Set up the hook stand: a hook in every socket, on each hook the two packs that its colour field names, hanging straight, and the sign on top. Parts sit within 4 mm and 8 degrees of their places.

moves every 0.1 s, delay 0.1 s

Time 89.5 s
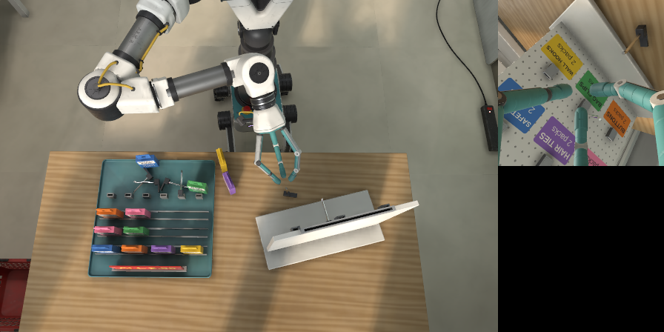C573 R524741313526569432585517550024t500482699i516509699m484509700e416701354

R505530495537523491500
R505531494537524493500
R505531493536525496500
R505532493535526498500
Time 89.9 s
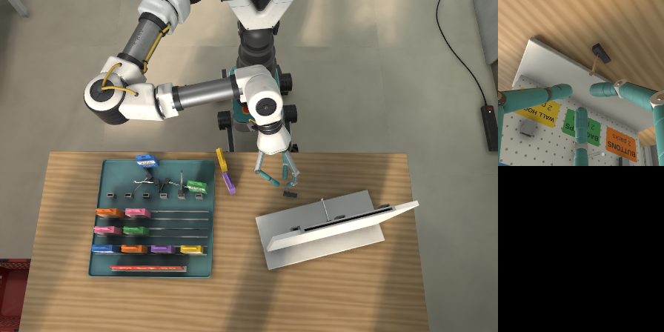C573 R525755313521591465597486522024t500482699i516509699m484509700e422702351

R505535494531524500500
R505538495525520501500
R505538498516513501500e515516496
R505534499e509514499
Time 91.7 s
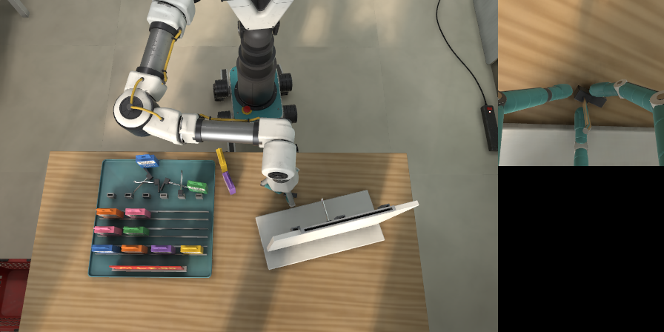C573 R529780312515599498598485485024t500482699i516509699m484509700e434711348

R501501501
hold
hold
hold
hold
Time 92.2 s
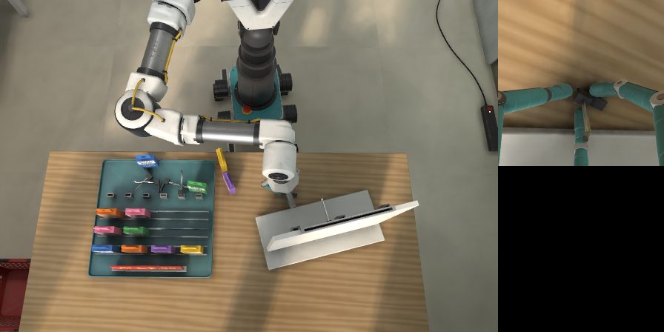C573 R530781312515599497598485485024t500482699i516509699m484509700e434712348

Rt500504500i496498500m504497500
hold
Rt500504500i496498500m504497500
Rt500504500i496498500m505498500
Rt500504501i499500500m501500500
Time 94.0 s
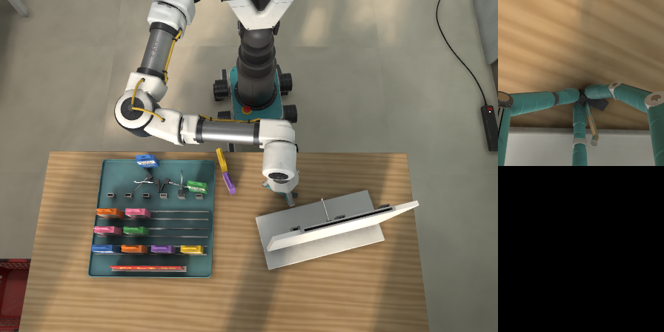C573 R530780312515599497598485485008t500492697i511505699m490504699e434712348

R498452498482485499500t500507498i480494493m520495493
R496452496473478499500
R496455495467474500500
R496459494464472503500e472485509
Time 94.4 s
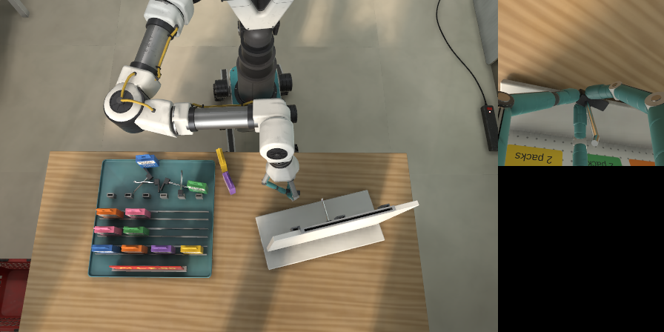C573 R529764309518596479598483506009t500492697i511506699m490505699e429706348

R496460494462473506500
R496461494461474509500
R497461494461476510500
R497461494461478513500t500506498m521495492
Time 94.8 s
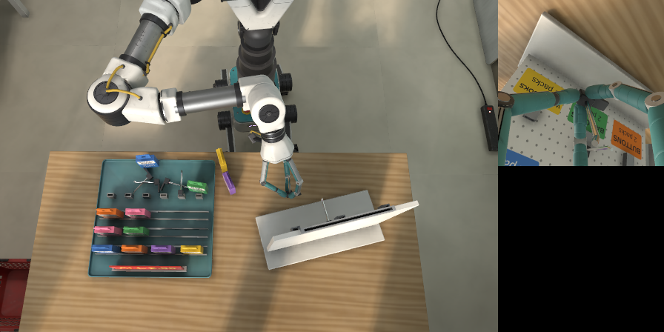C573 R527750305523581446591501540008t500492697i511506699m490505699e421701351

R497462493460480515500
R497462492460482517500t500505499i480494493
R497463491460485519500i480495493m520495493e492496504
R498463491459488520500e496495502
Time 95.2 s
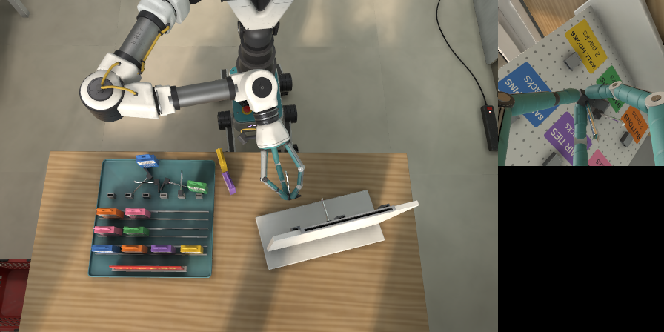C573 R526736300527554420577538552009t500492698i511506699m490505699e417700353

R498463491459490522500m520496492
R498464490459493523500m521496492
R497463489459496523500t500504498
R498464489459499524500
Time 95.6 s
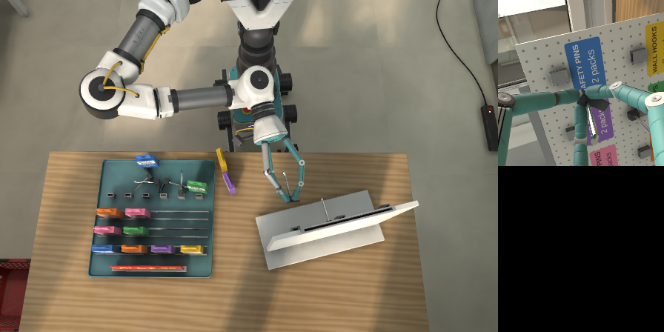C573 R525721295527519406556576532009t500492698i511506699m490506699e416698354

R499465488460502524500e510489495
R500469485464504522500i479495492e513488494
R502475480469504518500e514488494
R504486476480503512500t500503499
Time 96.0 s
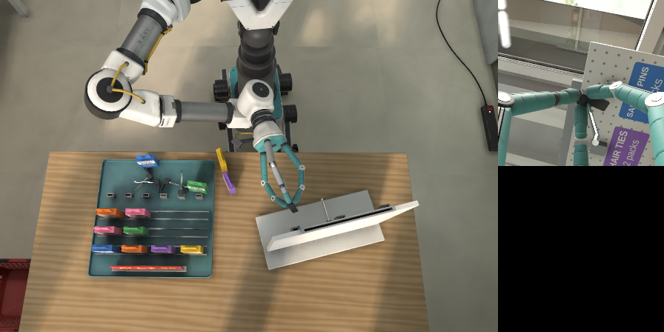C573 R524707289525480405530595488009t500492697i511506699m490506699e421694351

R505495474
R505500482496501502500
hold
R502500498500500500500m521496492
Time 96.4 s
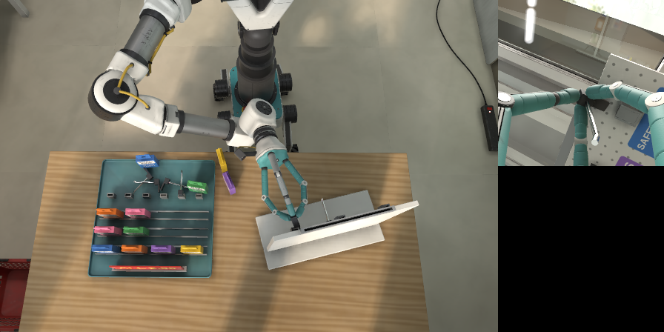C573 R525706282525473407524595479009t500492697i511506699m490506699e423693350

hold
hold
Rt500502500
R501500501501500501500i478496492
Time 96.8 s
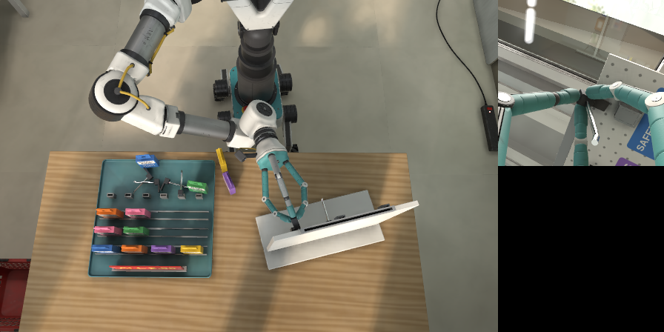C573 R525706282525473407524595479009t500492697i511506699m490506699e424694350

R502501501502500501500
R502503500503500501500
R502504500504500501500
R502504500
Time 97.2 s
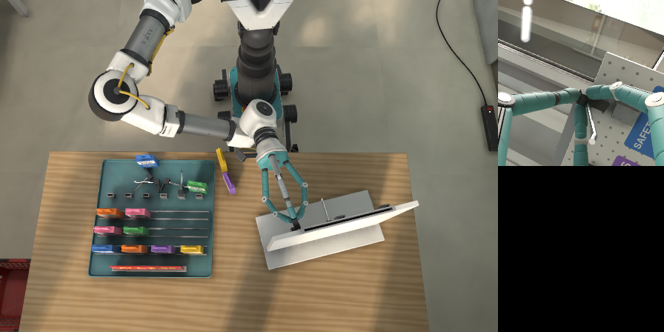C573 R525707282525476406524595482009t500492698i511507699m490506699e424693350

R501503501
R500502502
hold
R499500503
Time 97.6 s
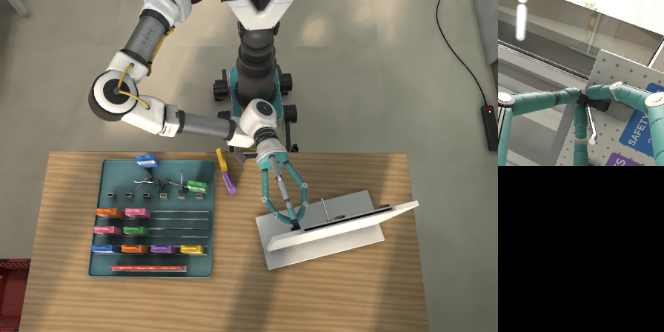C573 R526709281525478406523596484009t500492698i511507699m490506699e423694350

R499499503501501501500
R500498502504501504500
R502496500508502507500
R504494498512502510500
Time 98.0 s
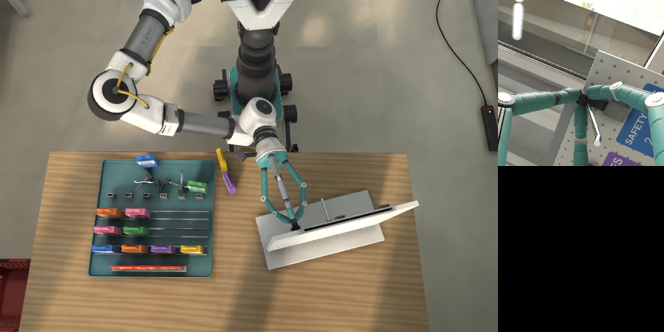C573 R525709282525481405521597486009t500492698i511507699m490506699e423693350

R506493498514503512500
R506493497515502513500e500468504
R507494497516502513500
R506495496516501512500
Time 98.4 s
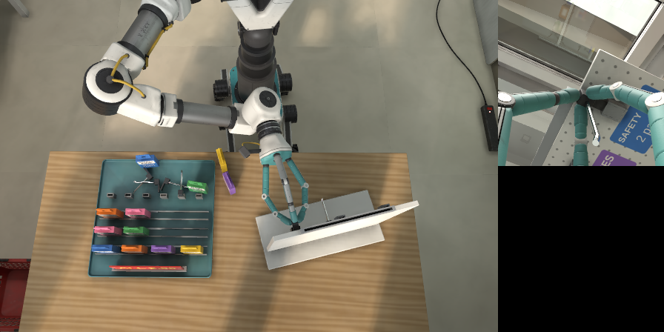C573 R526708280524499403507600501009t500492698i511507699m490506699e423686351

R505497496514501510500
R505499497511500508500
R504501499507500505500
R503504501
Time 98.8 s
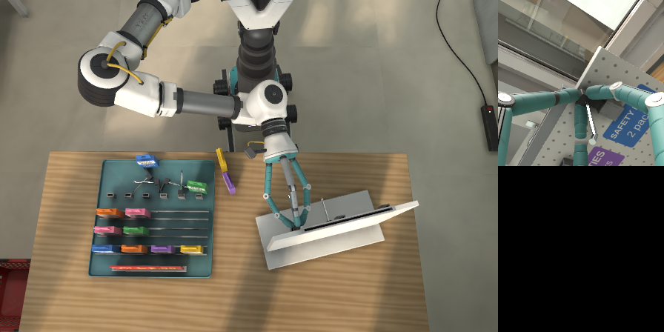C573 R528709278522517404496599517009t500492698i511507699m490506699e424676352

R501505501
R501506502
R501505502499500500500
R501505502498500500500
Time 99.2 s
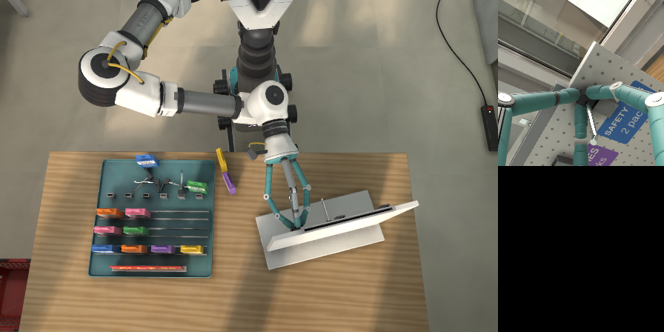C573 R528711278521519404495598518009t500492698i511507699m490506699e425676352

hold
hold
hold
hold
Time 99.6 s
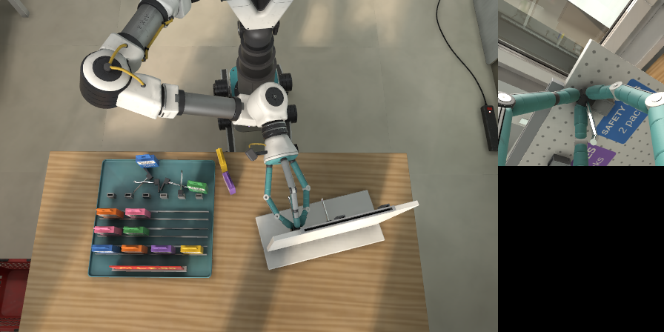C573 R528712279521518404495598517009t500492698i511507699m490506699e425677352

Rt500501500i489498497m511498497
Rt500501500i500500501m500500501
Rt500499500i501500500m499500500
Rt500498499i501501499m499501499
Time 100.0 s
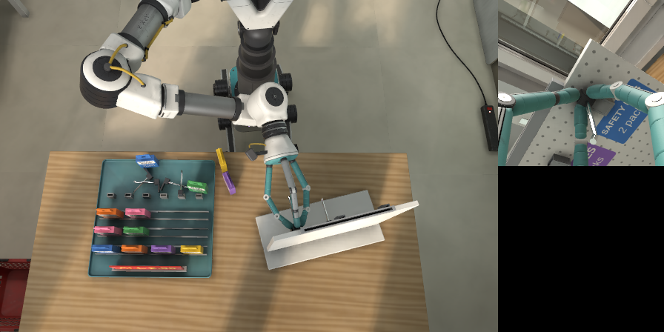C573 R528712279521518404495598517012t500491698i513507700m488506700e425677352

Rt500497500i501501499m499501499
Rt500497500i502502499m498502499
Ri501501500
Rt500498500m499501500
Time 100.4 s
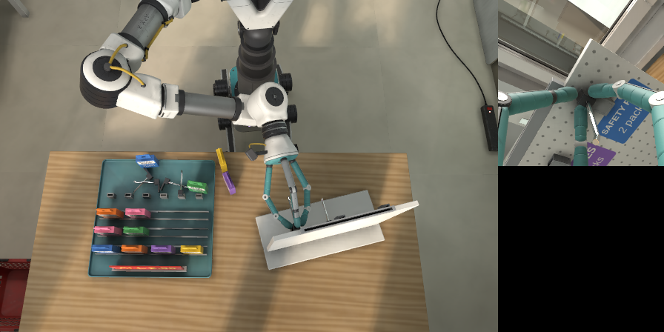C573 R528712279522518404495598517017t500488698i514508699m487508699e425677352

Rt500497501
Rt500496501
Rt500497501m499500500
hold
hold
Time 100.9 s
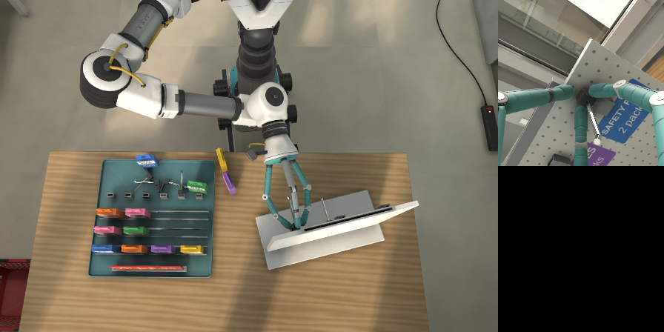C573 R528712279521518404495598517021t500484699i515509699m485508699e425677352

R499493509t500493500i505503500m494504500
R496486516500500499500t500488500i510506500m490506500
R487475525503502496500t500484500i514508500m486508500
R476469528507505492500t500483500i515508500m485509500
R458474522513510484500t500486500i513507500m487507500e462489521
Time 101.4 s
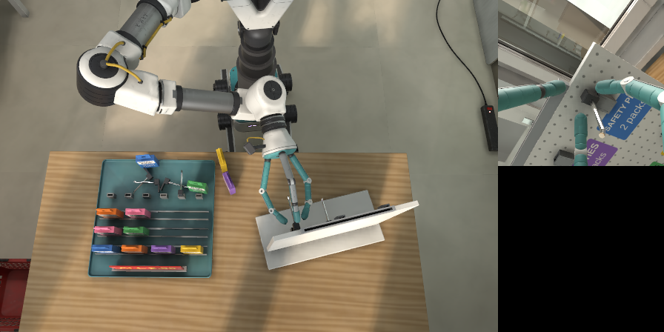C573 R526709283521518404496598518044t500471699i524514699m475514699e423676353

R444488512517514478500e453498526
R439510504519517475500
R441529501517517477500
R449545501515516480500
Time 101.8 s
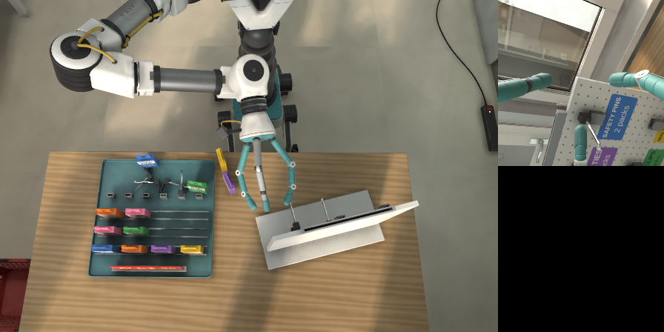C573 R509705288514530406521592533072t500457699i537521699m463521699e409674361

R456554501513515482500
R463559500512514484500e478533513
R470558499510514486500e482531510
R478548499508511489500e490524507
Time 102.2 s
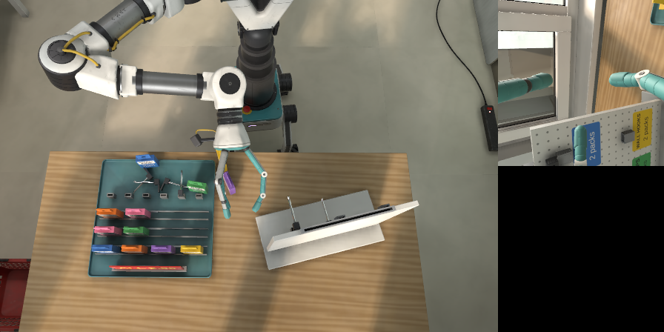C573 R492723288506544410548578541073t500457699i537521699m463521699e399685366

R485537500506509492500e492518505
R493520500503505495500
R497509501
hold
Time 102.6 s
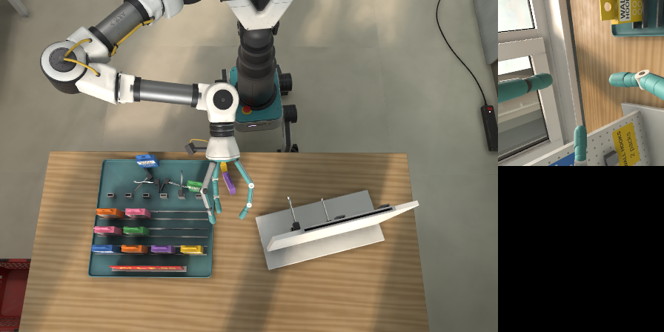C573 R485738288501550413561568540073t500457699i537521699m463521699e396692368

hold
hold
B499500500
B492502500
B479506500
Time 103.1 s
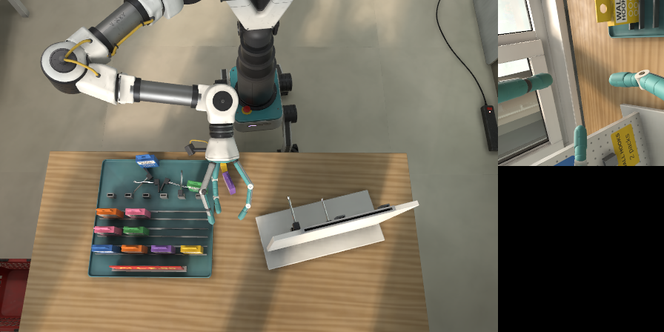C573 R485738288501550414561568540073t500457699i537521699m463521699e396692368

B464510500
B453514500
B445516499
B443516499
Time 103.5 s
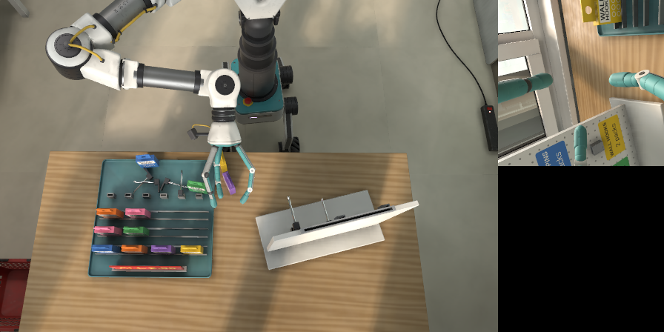C573 R487738304501550414562568540073t500457699i537521699m463521699e400692387

B446515499
B454513499
B465509500
B479505500
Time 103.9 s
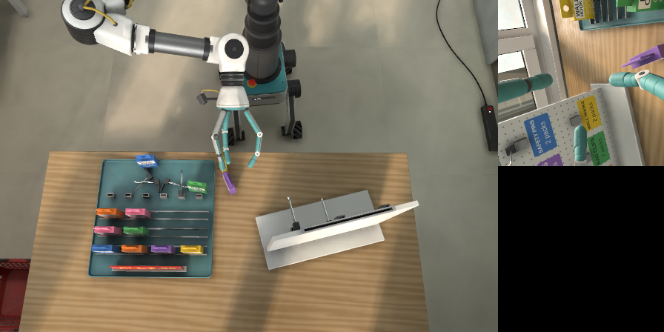C573 R491738325501550413561568540073t500457699i537521699m463521699e403692404

hold
hold
hold
hold
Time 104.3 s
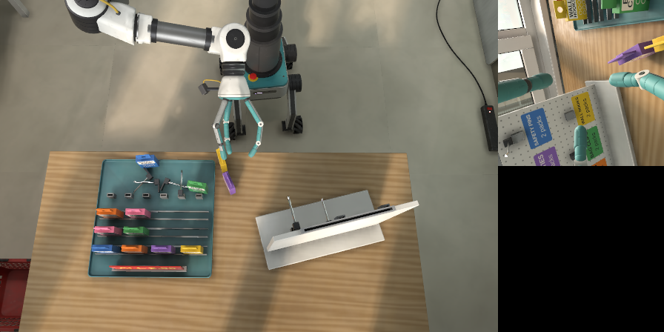C573 R491738329501550414562568540073t500457699i537521699m463521699e403692410

R503497503
hold
hold
hold
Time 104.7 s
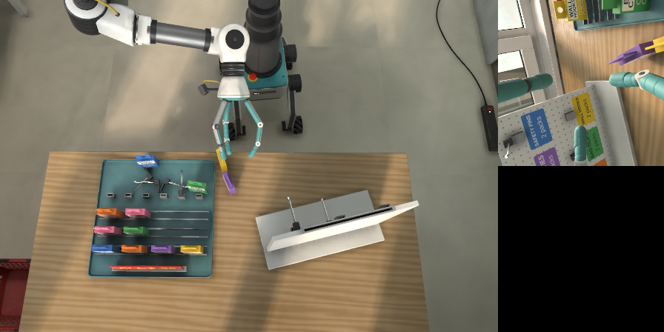C573 R492738329501550414562568540073t500457699i537521699m463521699e403692410

hold
R493497501502504497500
R483497501504508493500
R467504500508514488500
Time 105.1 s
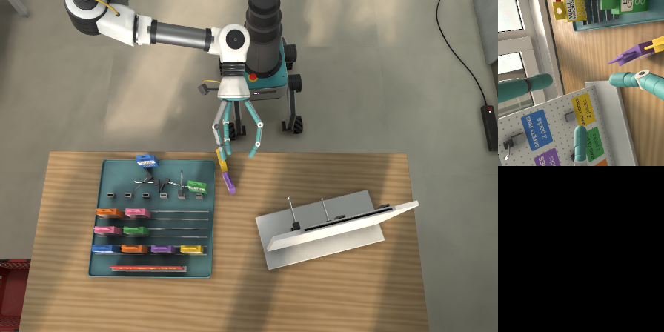C573 R491738329500551414564566539073t500457699i537521699m463521699e403692410

R456516499510519484500
R450534499511523482500
R451546498510524482500e481516521
R459553496509520486500e487517515
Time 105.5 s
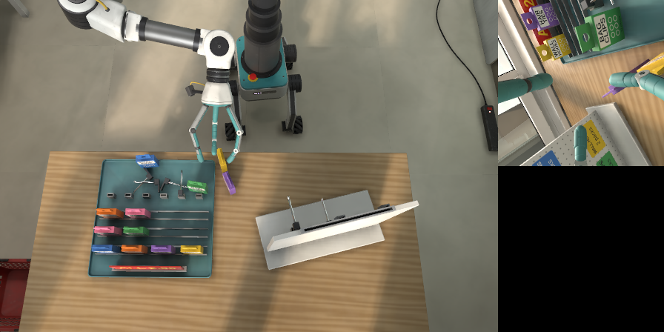C573 R473748329491563423584546527073t500457699i537521699m463521699e395696418

R469552492506515490500e493516509
R481546489504509495500
R490535486
R497520489
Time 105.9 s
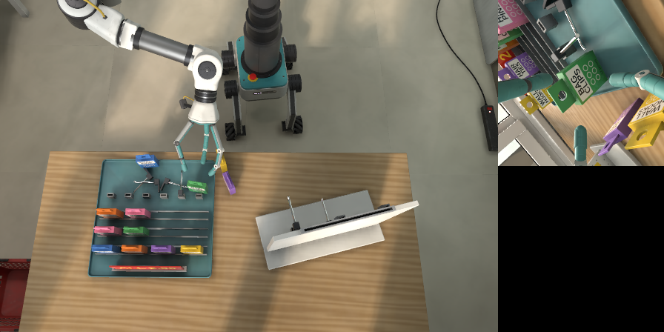C573 R464764327486568428591537518073t500457699i537521699m463521699e394700420

hold
hold
hold
hold
hold
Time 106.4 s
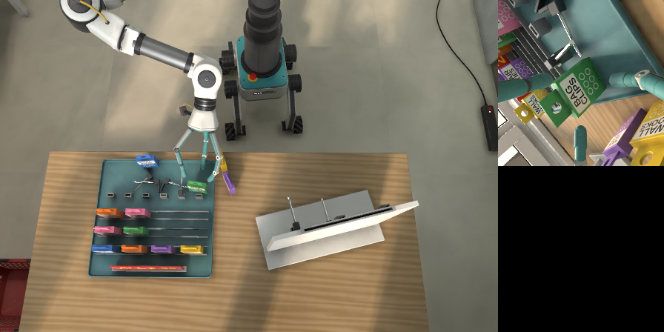C573 R464767325486568428591537518073t500457699i537521699m463521699e395702419

hold
hold
R501498500
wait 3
R500503495500500499500
R499509490
